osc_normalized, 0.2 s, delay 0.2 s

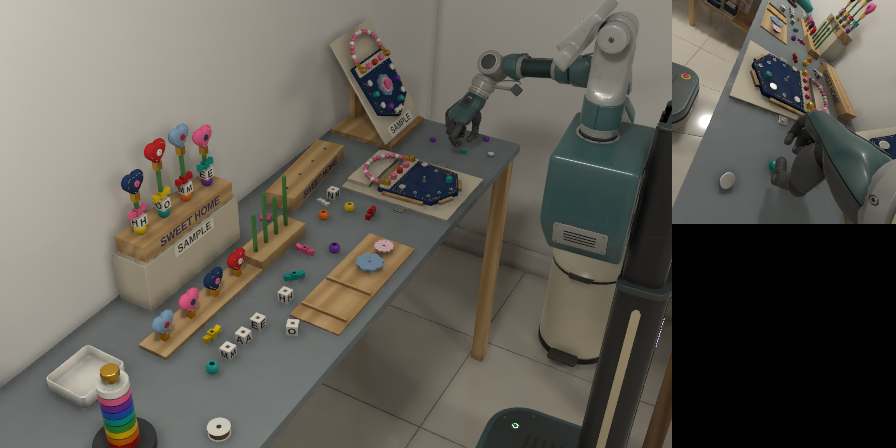R 454 -462 35, 0 1 -100, 41 91 1, 11, tips 18 29 107, 17 66 107, 6 43 74, -9 40 66, -21 39 60. Base. Camera -147 1460 1155, 38 -73 -57, -89 -46 0

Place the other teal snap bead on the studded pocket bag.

[-0.004, -0.010, -0.011, 0.000, 0.000, 0.000, 0.77, 0.000, 0.000, 0.000, 0.000, 0.000, 0.000, 0.000, 0.000, 0.000, 0.000, 0.000, 0.000, 0.000, 0.000, 0.000, 0.000, 0.000, 0.000]
